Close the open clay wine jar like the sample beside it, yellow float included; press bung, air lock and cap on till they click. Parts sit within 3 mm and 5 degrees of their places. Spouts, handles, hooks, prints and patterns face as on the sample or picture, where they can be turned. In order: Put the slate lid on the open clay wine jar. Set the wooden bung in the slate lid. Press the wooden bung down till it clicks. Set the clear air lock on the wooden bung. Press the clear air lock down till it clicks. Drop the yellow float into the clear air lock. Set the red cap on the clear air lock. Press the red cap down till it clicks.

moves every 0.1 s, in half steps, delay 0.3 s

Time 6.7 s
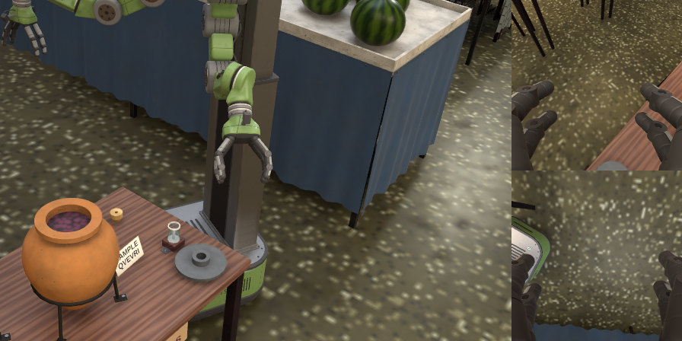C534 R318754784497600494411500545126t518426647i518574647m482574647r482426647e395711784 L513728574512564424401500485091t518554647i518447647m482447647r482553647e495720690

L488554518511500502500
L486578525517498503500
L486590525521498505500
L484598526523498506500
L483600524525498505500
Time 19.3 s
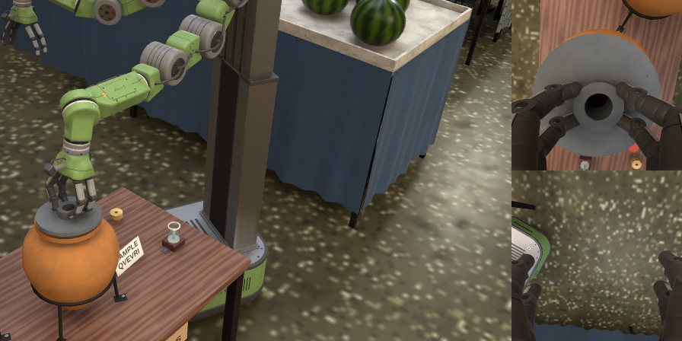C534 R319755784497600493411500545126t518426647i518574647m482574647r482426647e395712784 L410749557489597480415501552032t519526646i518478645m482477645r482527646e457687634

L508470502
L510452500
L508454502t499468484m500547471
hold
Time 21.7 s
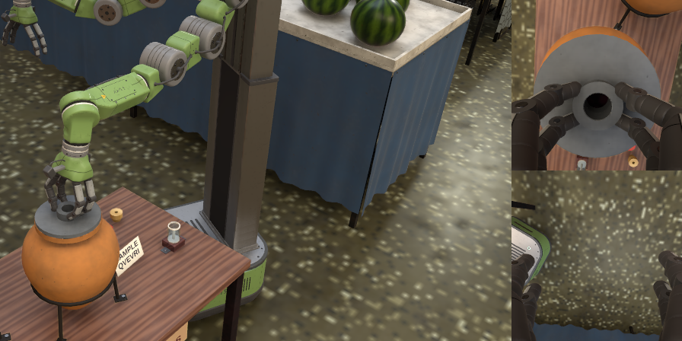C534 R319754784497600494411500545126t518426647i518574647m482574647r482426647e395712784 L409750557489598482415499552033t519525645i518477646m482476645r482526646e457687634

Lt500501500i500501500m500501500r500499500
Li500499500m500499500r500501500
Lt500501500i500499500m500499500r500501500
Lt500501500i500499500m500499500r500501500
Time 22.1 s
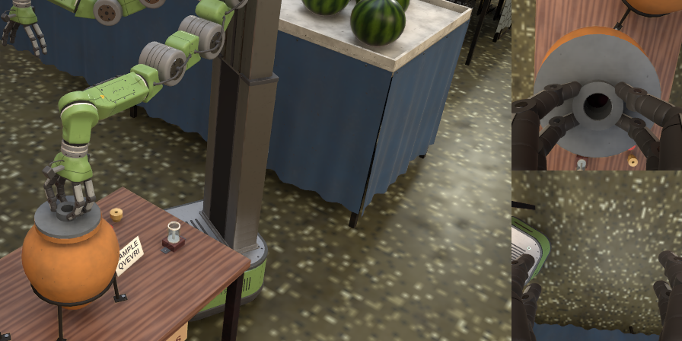C534 R319754784497600494411500545126t518426647i518574647m482574647r482426647e395712784 L409750557489598483415499552034t519526645i518476646m482476646r482526646e457686634

Lt500502500i500499500m500498501r500502501
Lt499510501i500489500m500489501r500509501
Lt499516501i500481500m500481501r500517501
Lt499511500i500485500m500478500r500519500
L502508503t500505500i500493500m500481500r500517500
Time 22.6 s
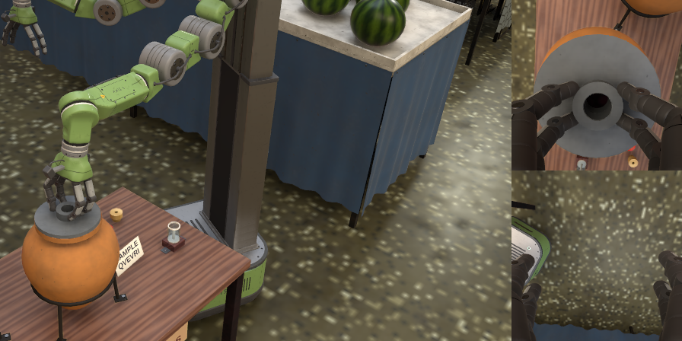C534 R319754784497600494411500545126t518426647i518574647m482574647r482426647e395712784 L409750557489598482415500552039t519529646i518473646m482474645r482528646e457686634

Lm500485500r500512500
Li500501500
Lr500504500
Lm500497500r500501500
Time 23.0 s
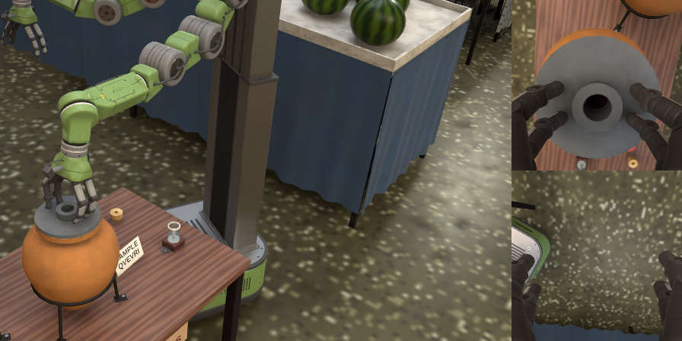C534 R318754784497600494411500545126t518426647i518574647m482574647r482426647e395712784 L409750557489598482414500552069t518542646i518457647m482457646r482544646e457686634

Lm500499501r500499500
Lm500500501r500498500
Lm500502501r500497500
L505502504t500507500i500492500m500494500r500505500
L505492504t500510500i500490500m500491500r500508500
L504480502t500508500r500506500
Re497496499 L503464501m500498500r500501500e498492497
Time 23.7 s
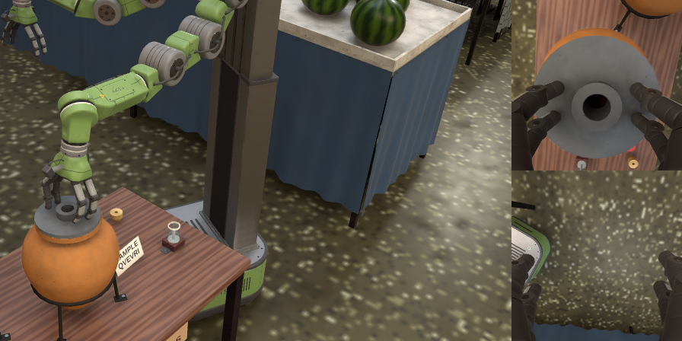C534 R319754784497600494411500545126t518426647i518574647m482574647r482426647e395712784 L409750557489598482414500552068t519542646i518458647m482451646r482548646e457687634

L507460517498500501500m500503500r500498500e505510514
L515468546495500503500m500504500
L519482577489500505500m500504500
L516492601486498507500
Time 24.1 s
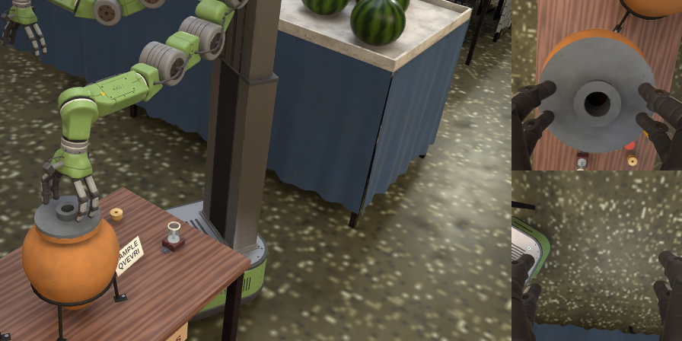C534 R318754783497600494411500545126t518426647i518574647m482574647r482426647e395712784 L409747557489598482415500552087t519552647i518449647m482443646r482554646e457686635

L507504612486496507500
L497520612487496509500
L485536608487494509500
L478552601487494506500
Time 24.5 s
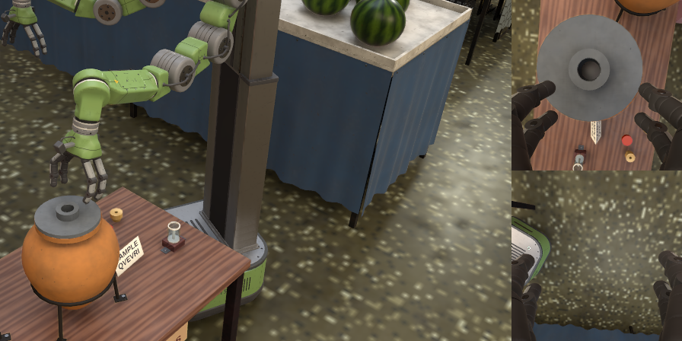C534 R319754784497600494411500545126t518426647i518574647m482574647r482426647e395711784 L412742570485596475414500551087t519552647i518448647m482448646r482552646e464698649

L473562594489496505500
Re497498499 L470568587489496505500e528548568
L471572581490496507500
L472578578490498507500
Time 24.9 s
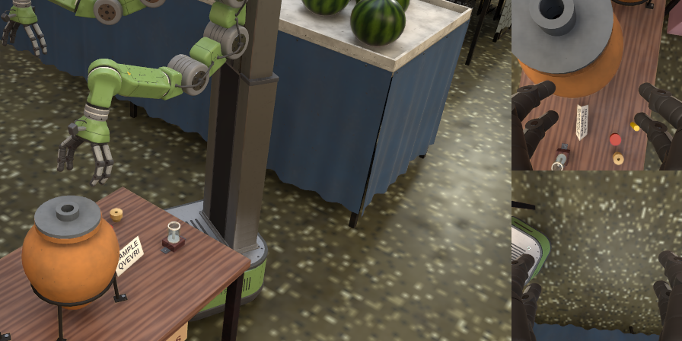C534 R319754784497600494411500545126t518426647i518574647m482574647r482426647e395711784 L410748592480591464412500548087t519552647i518448647m482448646r482552646e472711670

L474580574490498507500
L476584570491500504500
L480586570491502504500
L486590568492504506500
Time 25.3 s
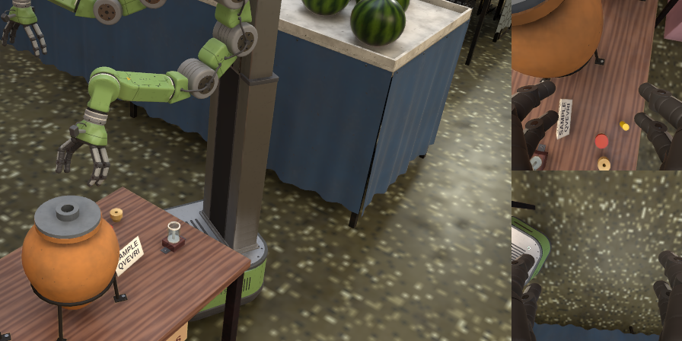C534 R318754784497600494411500545126t518426647i518574647m482574647r482426647e395711784 L404763609478587457411500546087t519552647i518448647m482448646r482552646e478720683

L494590568492504506500
L501590565492506506500
L511588565492508506500
L522588567492512506500
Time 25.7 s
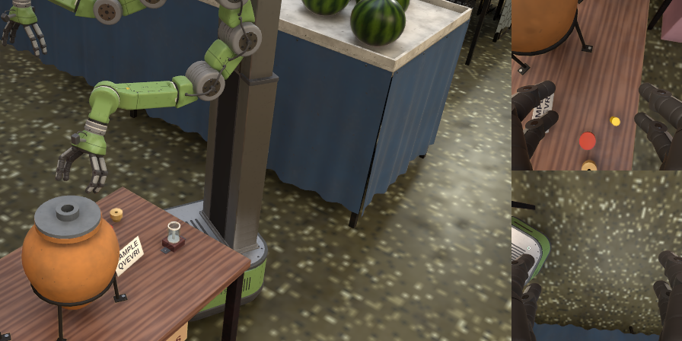C534 R318755784497600494411500545126t518426647i518574647m482574647r482426647e395711784 L399781623475584451411500546087t519552647i518448647m482448646r482552646e483725690

L534584566492514506500
L549580563492516506500
L560570558493518507500
L568560555495520506500
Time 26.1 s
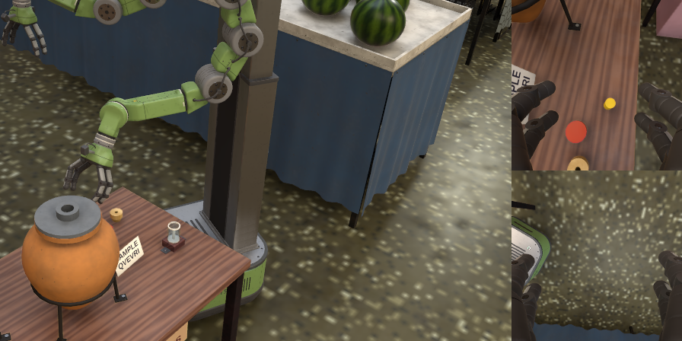C534 R318755784497600494411500545126t518426647i518574647m482574647r482426647e395711784 L401799637469579448414500551087t519552647i518448647m482448646r482552646e490729694

L566546546495518506500
L560536537496516505500
L542522525498512504500
L521510512
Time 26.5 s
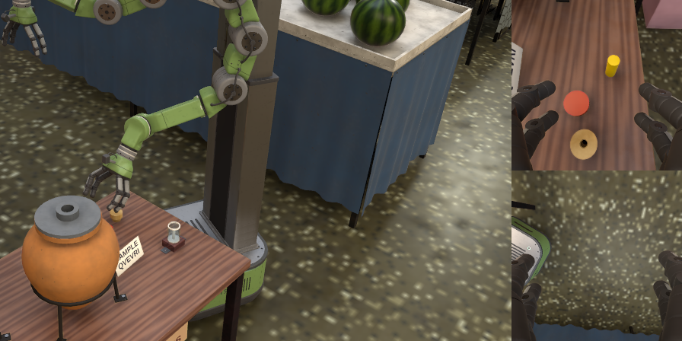C534 R318754784497600494411500545126t518426647i518574647m482574647r482426647e395711784 L412814650460575448421500561087t519552647i518448647m482448646r482552646e503730698

L507502503
hold
hold
hold
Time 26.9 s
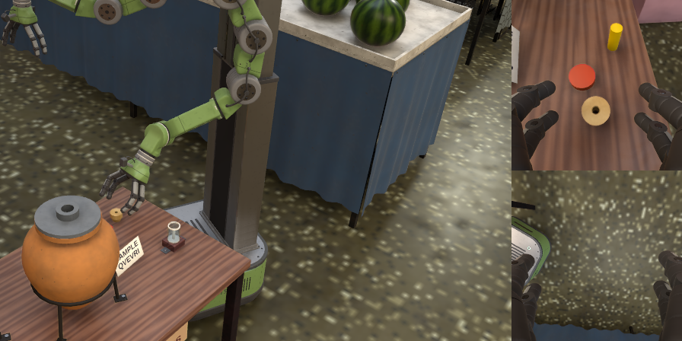C534 R319754784497600494411500545126t518426647i518574647m482574647r482426647e395711784 L421819655454573450426499567087t519552647i518448647m482448646r482552646e512730699

hold
L502500496
hold
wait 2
L495512493t500495500i500506500m500506500r500494500
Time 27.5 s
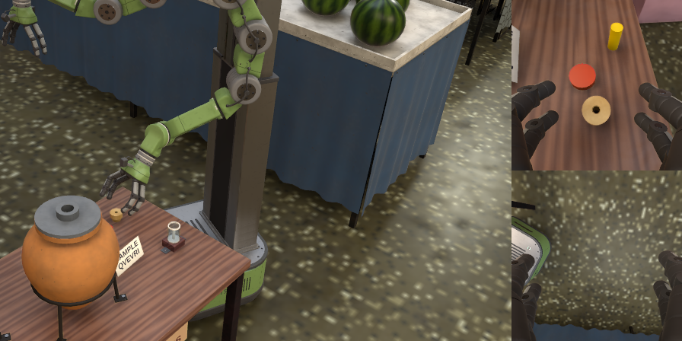C534 R319754784497600494411500545126t518426647i518574647m482574647r482426647e395711784 L421819655454573450426499567087t519552647i518448647m482448646r482552646e512730699

L492524489t500490500i500511500m500512500r500488500
L490528490t500490500i500512500m500513500r500487500
L495524493499500498500t500492500i500512500m500512500r500487500
L498516497t500495500i500512500m500512500r500488500
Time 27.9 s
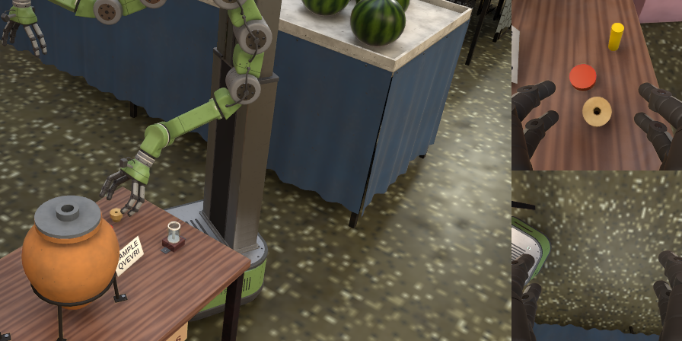C534 R318754784497600494411500545126t518426647i518574647m482574647r482426647e395711784 L420820654454573450426499567085t519551647i518449647m482449646r482551646e511730699

L502508499t500496500i500512500m500512500r500488500
L503502501t500492500i500512500m500512500r500488500
Lt500488500i500505500m500505500r500495500
Lt500488500i500505500m500504500r500495500
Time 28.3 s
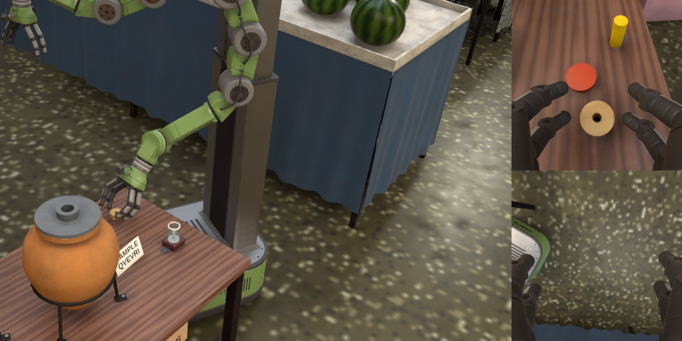C534 R318755784497600494411500545126t518426647i518574647m482574647r482426647e395711784 L419825652454573450426500567059t519539647i518464647m482465646r482535646e506732698

Lt500498500i500506499m500506499r500494499
L500492500t500491496i500522492m500522492r500478492
L502484499t500480491i500535482m500537482r500463482
L503472501t500476489i500534481m500541478r500459478
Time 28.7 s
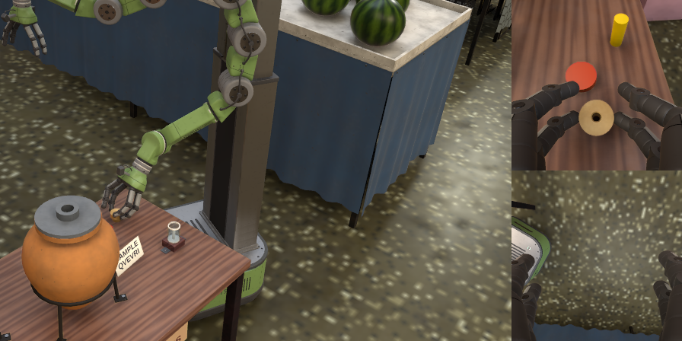C534 R319754784497600494411500545126t518426647i518574647m482574647r482426647e395711784 L419826653454573450426500567038t519528647i518474647m482474647r482526647e506732698

L503460501t500488495i500516492m500537482r500463482
L500446500t500511506i500475511m500500501r500500501
L502444499i500475511
L502462499i500477509m500501501r500499501
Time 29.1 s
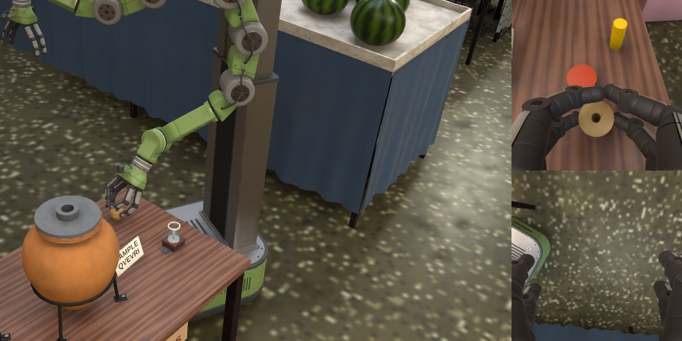C534 R318755784497600494411500545126t518426647i518574647m482574647r482426647e395711784 L419823653454573450426500567000t519512640i518502635m482476645r482524645e508731699

hold
Lm500504500
Lr500497500
Lm500505499r500496499
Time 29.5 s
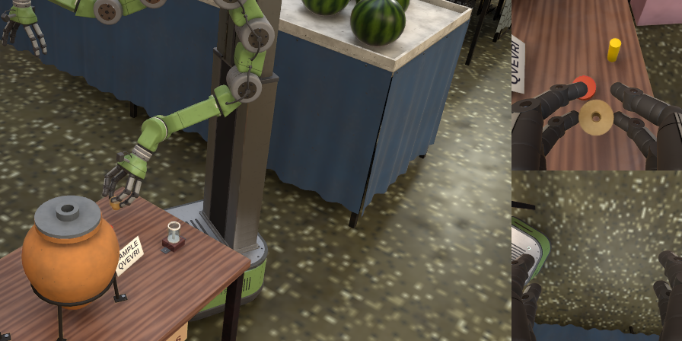C534 R319754784497600494411500545126t518426647i518574647m482574647r482426647e395711784 L419813653454573450426500567026t519522646i518480646m482474647r482526647e512729700

Lr500495499
L499498498
L476490487501494502500m500505499r500495499
L452478473501488502500r500494499
L433462456500484500500m500506498
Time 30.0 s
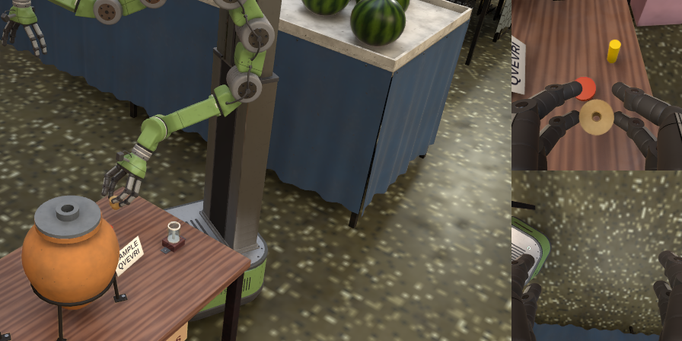C534 R318754784497600494411500545126t518426647i518574647m482574647r482426647e395711784 L418813653454573450426500567030t519523646i518477646m482475647r482526647e512729700

L429448447500482500500
L436436440500482500500r500493498
L445426436500484500500m500506498
L460420433500488500500m500507498r500492498
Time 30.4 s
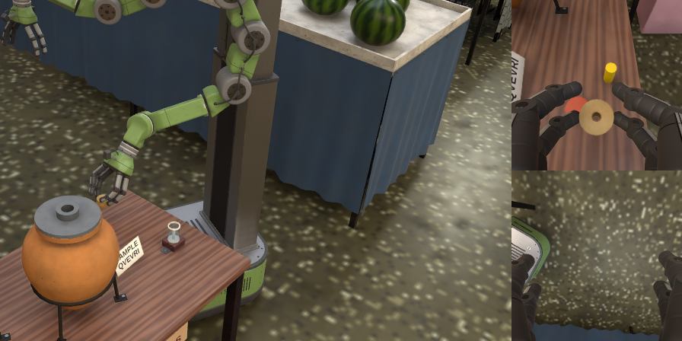C534 R318754784497600494411500545126t518426647i518574647m482574647r482426647e395711784 L408808646458573446421500561030t519523646i518477646m482475647r482526647e504730698

L469416431500490500500
L481414430500492500500
L488412430500492500500m500508498r500492498
L495412430500494500500
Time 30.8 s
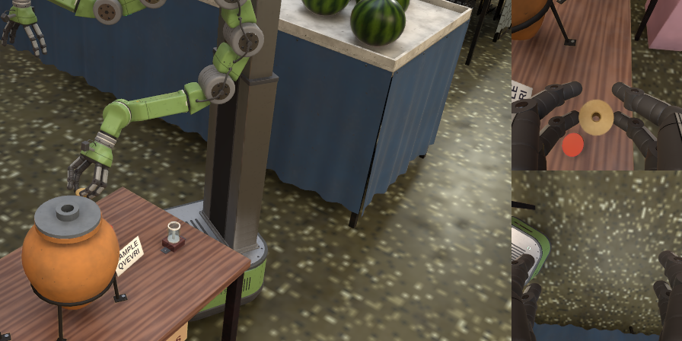C534 R318755784497600494411500545126t518426647i518574647m482574647r482426647e395711784 L397792633464573442415499552030t519523646i518477646m482475647r482525647e492729695

L500412427500496500500
L507414427m500509498r500491497
L510414427500498500500
L515416426
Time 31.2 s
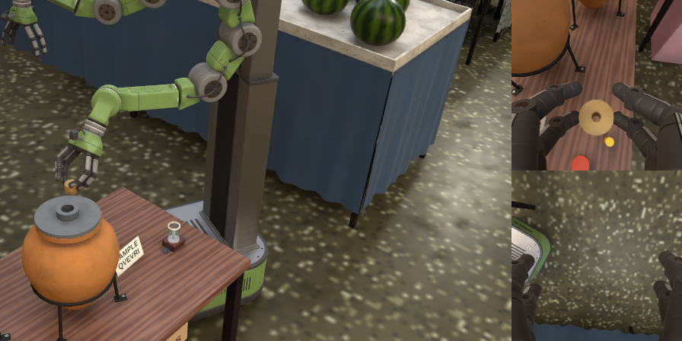C534 R318755784497600494411500545126t518426647i518574647m482574647r482426647e395711784 L394774618467573441412499548030t519523646i518477646m482475647r482525647e485726691

L520418423m500510498r500491498
L523420421
L525424420r500490497
L528428417497502499500m500511497r500490497
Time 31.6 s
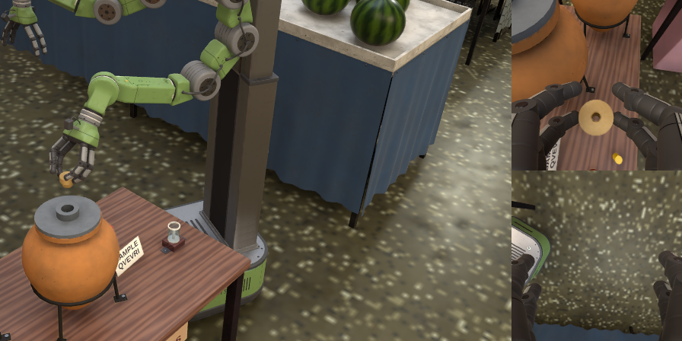C534 R318754784497600494411500545126t518426647i518574647m482574647r482426647e395711784 L396757603467574441412499548030t519523646i518477646m482475647r482525647e479722685

L531432415
L532442409500502500500
L531452405500504500500r500489497
L532470402500504500500m500512496
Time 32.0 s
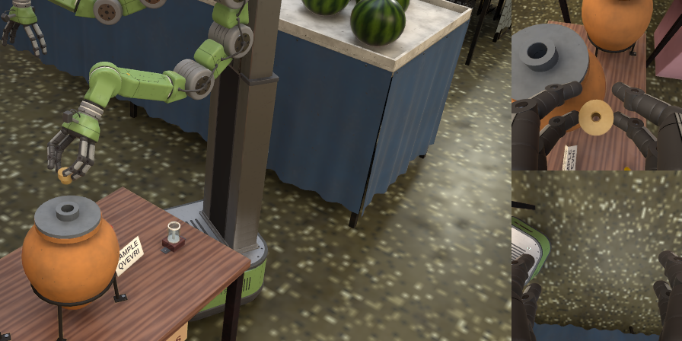C534 R318755784497600494411500545126t518426647i518574647m482574647r482426647e395711784 L400742585467573440413500548030t519523646i518477646m482475647r482525647e474717677

L530488406500504500500
L523504421
L515514441498502501500m500512497
L510512469r500488497
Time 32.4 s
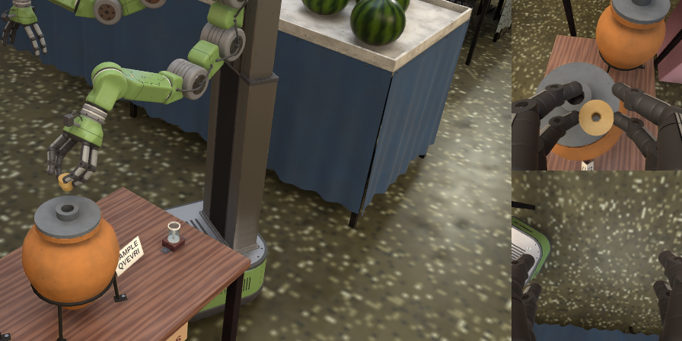C534 R318754784497600494411500545126t518426647i518574647m482574647r482426647e395711784 L406734565466574442414500551030t519523646i518477646m482475647r482525647e471711664

L504504492m500513497
hold
hold
Lr500487497
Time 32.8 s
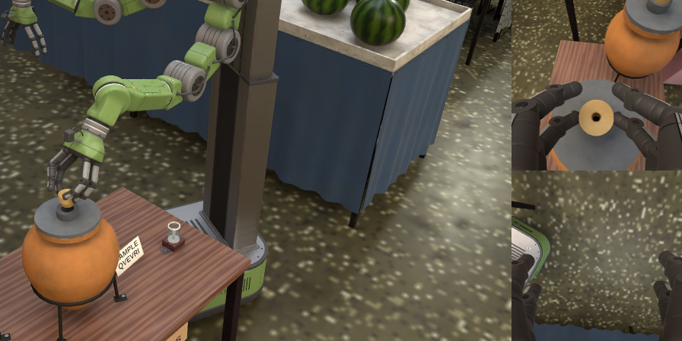C534 R319754784497600494411500545126t518426647i518574647m482574647r482426647e395711784 L408736554464573442415499552030t519523646i518477646m482475647r482525647e470708655

hold
L499500503m500514496
hold
Lr500486497
hold
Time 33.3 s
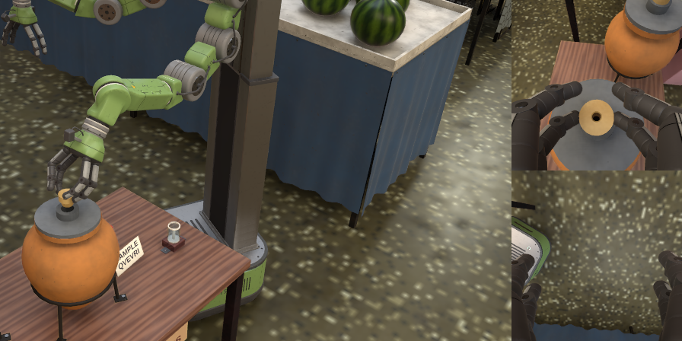C534 R319754784497600494411500545126t518426647i518574647m482574647r482426647e395711784 L408736555464573442414500552030t519523646i518477646m482475647r482525647e470708655

Lr500486496
hold
L501506502m500515495
L502514503r500485495
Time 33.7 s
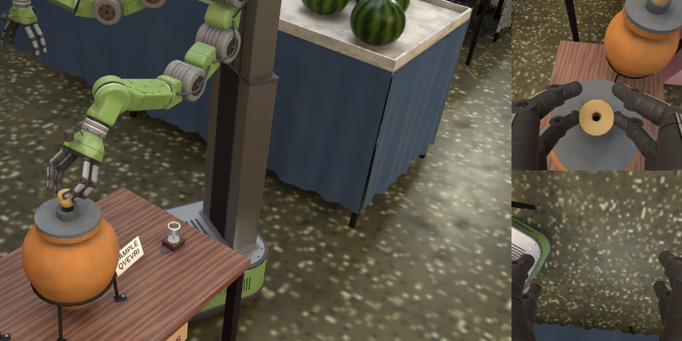C534 R319754784497600494411500545126t518426647i518574647m482574647r482426647e395711784 L408736555464573442414500552030t519523646i518477646m482475647r482525647e470708656

L502516503
L501512502
L501512502
L501512502
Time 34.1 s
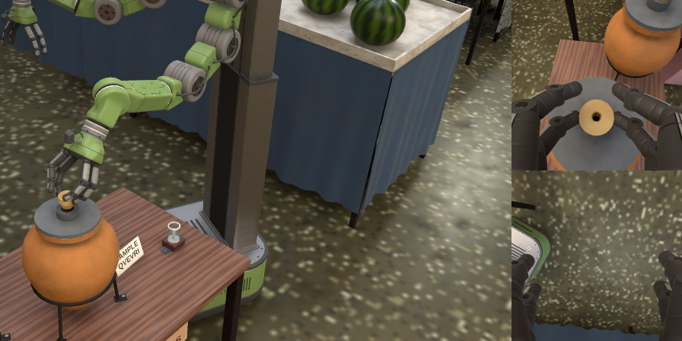C534 R319754784497600494411500545126t518426647i518574647m482574647r482426647e395711784 L408738555465573442414500552030t519523646i518477646m482475647r482525647e470709656

L501518502m500516495
L501522502
L504516502r500484495
hold
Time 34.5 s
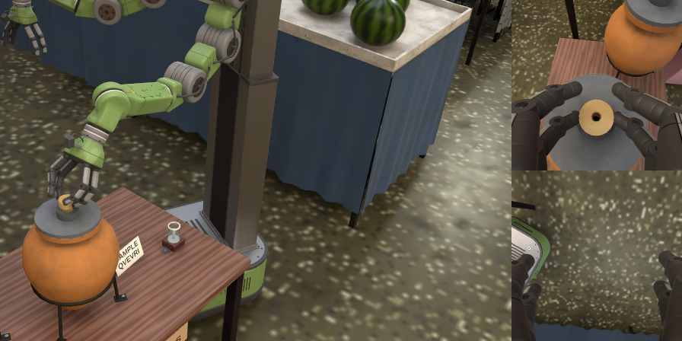C534 R319754784497600494411500545126t518426647i518574647m482574647r482426647e395711784 L408741555465573442414500552030t519523646i518477646m482475647r482525647e470710656

hold
L503504501
Lt500504500i500497500m500513495r500487495
Lt500509500i500491500m500507496r500493496
Lt500514500i500486500m500500497r500501497
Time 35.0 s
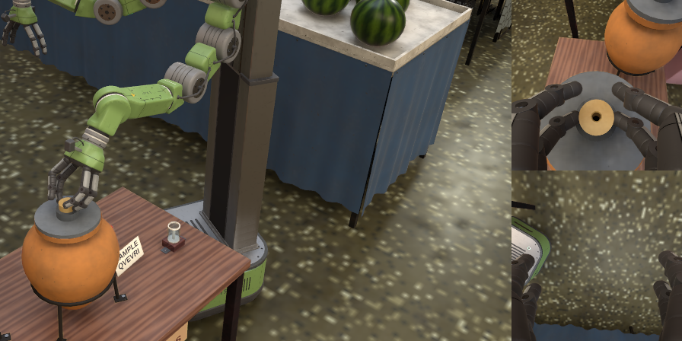C534 R319754784497600494411500545126t518426647i518574647m482574647r482426647e395711784 L408743555464573442415500552030t519523646i518477646m482475647r482525647e470710657

Lt500513500i500487500m500495499r500505498
Li500491500m500492500r500507499
Lm500490501r500509500
Lm500490501r500510502
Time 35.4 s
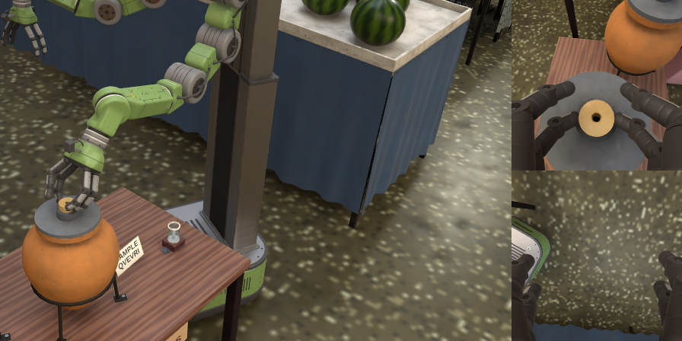C534 R318754784497600494411500545126t518426647i518574647m482574647r482426647e395711784 L408743555464573442414500552052t519534646i518467647m482474645r482526645e470710657

Lm500492501r500508502
Lm500495501
Lr500502501
hold
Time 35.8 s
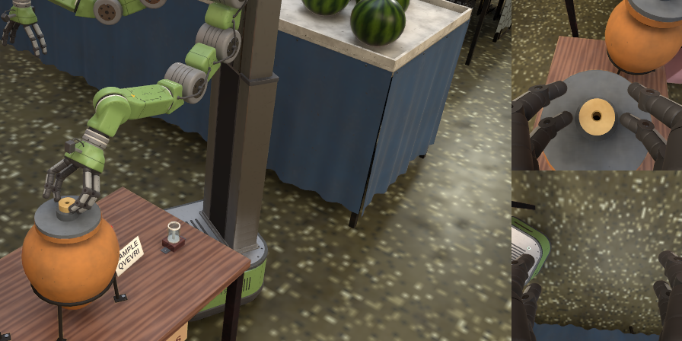C534 R319754784497600494411500545126t518426647i518574647m482574647r482426647e395711784 L408744555464573442414500552063t519540646i518461647m482464646r482537645e470711657

hold
L500476500t500494500i500506500m500506500r500494500
L498456497t500489500i500511500m500511500r500488500
L498458497t500488500i500512500m500512500r500488500
L500480500t500488500i500512500m500512500r500488500
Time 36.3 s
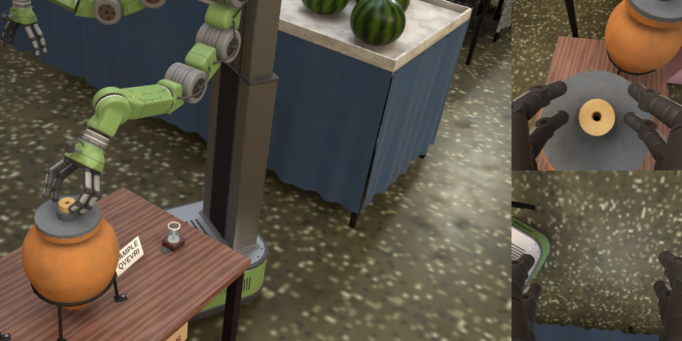C534 R319754784497600494411500545126t518426647i518574647m482574647r482426647e395711784 L408743555465573442414500552063t519540646i518461647m482460646r482540647e470710657

Lt500488500i500512500m500512500r500488500
Lt500488500i500512500m500512500r500488500
L503500501t500497499i500506498m500505498r500494498
L503502501t500486494i500522491m500522491r500478491
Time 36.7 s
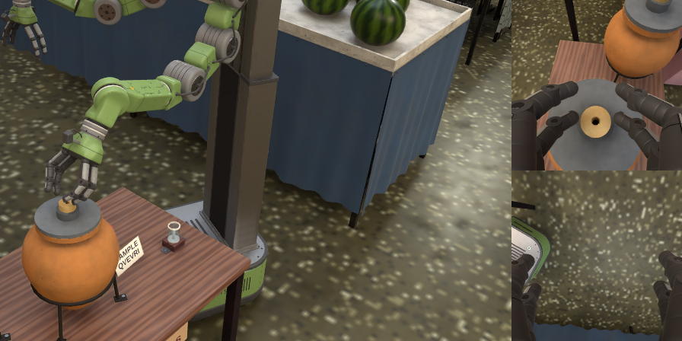C534 R319754784497600494411500545126t518426647i518574647m482574647r482426647e395711784 L408737555464573442414500552035t519525646i518474647m482474646r482526647e469708655

L503504501t500498500i500503500m500503500r500497500
L501506502t500491497i500512496m500512496r500488496
L501508502t500505503i500493504m500493504r500507504
L502512503t500496499i500506498m500506498r500493498
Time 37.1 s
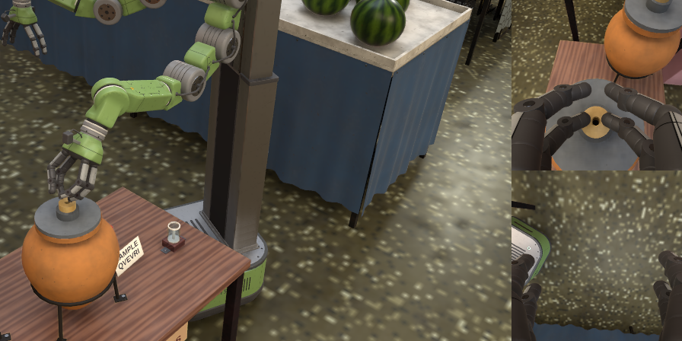C534 R319754784497600494411500545126t518426647i518574647m482574647r482426647e395711784 L408737555464573442414500552005t519512643i518491642m482490642r482509643e469708655

L504520502502500499500t500505503i500492504m500493504r500507504
L504526502503500498500r500506502
L505538504507500495500r500509503
L506552505508500494500m500492503r500510503
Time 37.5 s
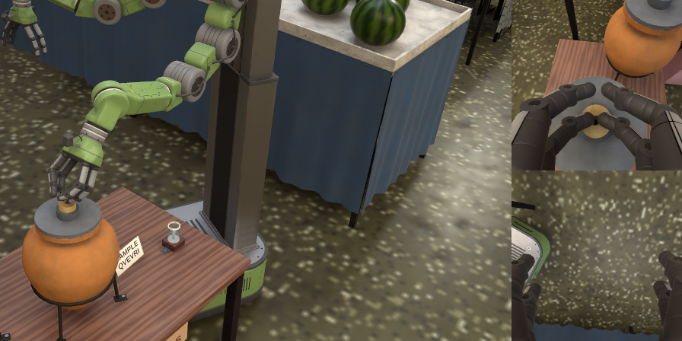C534 R319754784497600494411500545126t518426647i518574647m482574647r482426647e395711784 L408740555465573442414500552003t519511645i518492644m482492644r482507644e470709656

L505560507i500499500m500491504r500512504
L506566508509500496500m500489505r500513505
L507564507m500488505r500515506
Lm500486506r500516507
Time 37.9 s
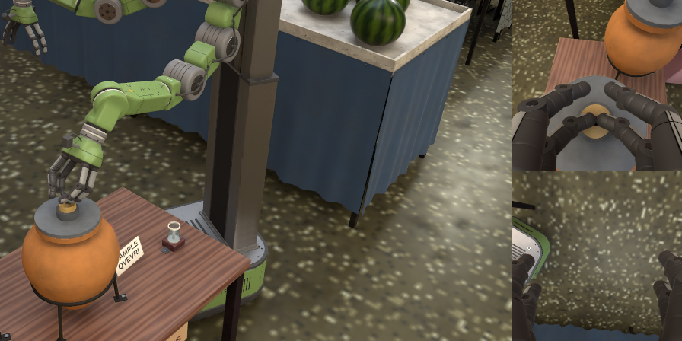C534 R319754785497600493411500545126t518426647i518574647m482574647r482426647e395711784 L407740555465574442414500552014t519515647i518485647m482492643r482508643e469708655

Lm500485506r500518507
Lm500483507r500519508
L507560507507502495500m500482507r500521508
L506542505505502497500m500480508r500522509
L505518504502500499500m500479508r500524509
L504498499498500501500m500478507r500526508
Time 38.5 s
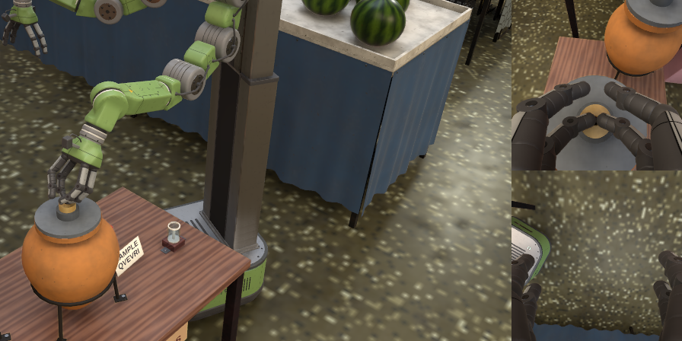C534 R319754784497600493411500545126t518426647i518574647m482574647r482426647e395711784 L407740555465574443414499551014t519515647i518485647m482492643r482508643e469708654

L503480498497500502500m500476507r500528507
L502482499
Lm500504498r500496498
Lm500513496r500485496
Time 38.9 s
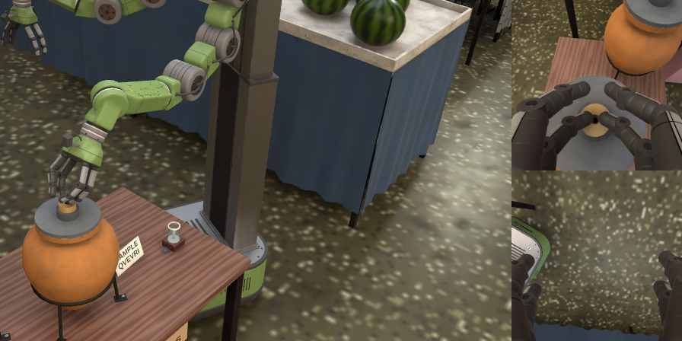C534 R318755784497600494411500545126t518426647i518574647m482574647r482426647e395711784 L408739555465574443415500552014t519515647i518485647m482484648r482515648e469708655

Lm500514496r500484496
Lm500509497r500490497
hold
L502500499
